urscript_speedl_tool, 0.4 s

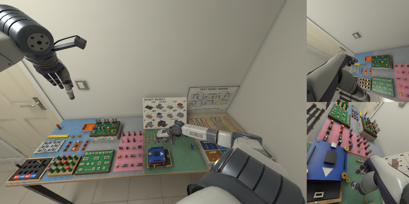R 61 709 470, 0 100 1, -93 0 36, 14, tips 15 26 124, 15 68 126, 6 44 74, -10 40 66, -22 40 59. L -335 198 365, 0 100 0, 61 0 -80, 96, tips 15 12 123, 21 -106 124, 4 -106 125, -13 -107 122, -28 -104 102. Base. Camera 787, 0 57 82, 100 0 0

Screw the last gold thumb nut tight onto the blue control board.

speedl(in_tool([-0.001, 0.001, 0.054, 0.01, 0.01, -0.67]), a=5) # right
rq_move(217) # right
set_thumb([0.000, 0.000, 0.000]) # right
set_index([0.000, 0.000, 0.000]) # right
set_middle([0.000, 0.000, 0.000]) # right
set_ring([0.000, 0.000, 0.000]) # right
set_little([0.000, 0.000, 0.000]) # right
speedl(in_tool([0.000, 0.000, 0.000, 0.00, 0.00, 0.00]), a=5) # left
rq_move(0) # left
set_thumb([0.000, 0.000, 0.000]) # left
set_index([0.000, 0.000, 0.000]) # left
set_middle([0.000, 0.000, 0.000]) # left
set_ring([0.000, 0.000, 0.000]) # left
set_little([0.000, 0.000, 0.000]) # left
set_base([0.000, 0.000, 0.000])
